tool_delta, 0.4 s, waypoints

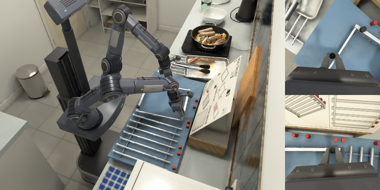R 178 1041 834, 33 94 -8, -21 0 -98, 19. L 123 1037 1108, 21 98 3, 17 0 -99, 19. Base. Camera 1164, -3 73 69, 100 5 0

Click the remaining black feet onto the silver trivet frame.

R500500500500500500481 L407486475503500489481 B500500500
